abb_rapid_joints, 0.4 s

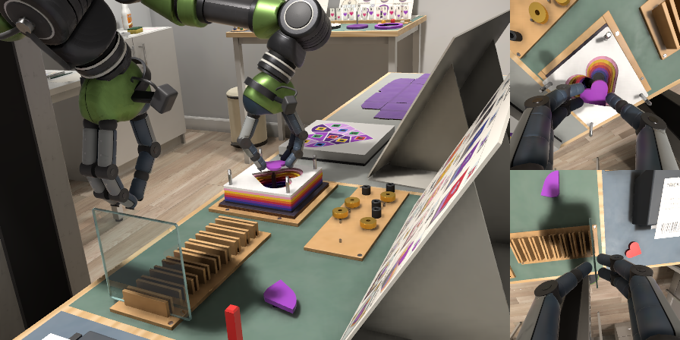R joints 4 -9 105 36 -97 91, 407 -188 167, 0 -7 -100, 0 -100 7, 7, tips 0 -13 145, 12 11 147, -12 11 147. L joints 1 0 80 29 -108 48, 401 177 74, 0 0 -100, -67 -74 0, 30, tips 0 24 145, 12 -23 146, -12 -24 146. Torso joints 827. Base. Camera 850 -637 414, -48 80 -36, 87 49 -8
T_ROB_R: MoveAbsJ [4.0,-8.8,105.4,36.3,-97.4,90.6], vmax, fine, tool0;
T_ROB_R: g_MoveTo 6.9;
T_ROB_R: Set_thumb [0.0,-12.7,145.2];
T_ROB_R: Set_index [11.5,11.3,146.6];
T_ROB_R: Set_middle [-11.5,11.2,146.6];
T_ROB_L: MoveAbsJ [1.4,-0.1,80.1,29.3,-107.8,48.4], vmax, fine, tool0;
T_ROB_L: g_MoveTo 30.4;
T_ROB_L: Set_thumb [0.0,23.9,144.7];
T_ROB_L: Set_index [11.5,-23.5,146.3];
T_ROB_L: Set_middle [-11.5,-23.7,146.3];
Set_torso [827.1];
Set_base [0.0,0.0,0.0];

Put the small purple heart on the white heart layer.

T_ROB_R: MoveAbsJ [4.0,-8.7,105.4,36.3,-97.4,90.6], vmax, fine, tool0;
T_ROB_R: g_MoveTo 6.8;
T_ROB_R: Set_thumb [0.0,-12.8,145.2];
T_ROB_R: Set_index [11.5,10.6,146.8];
T_ROB_R: Set_middle [-11.5,10.6,145.7];
T_ROB_L: MoveAbsJ [0.5,-0.6,79.4,28.0,-105.6,46.9], vmax, fine, tool0;
T_ROB_L: g_MoveTo 15.7;
T_ROB_L: Set_thumb [0.0,19.0,143.6];
T_ROB_L: Set_index [11.5,-19.7,145.3];
T_ROB_L: Set_middle [-11.5,-19.3,145.2];
Set_base [-0.2,0.2,0.0];
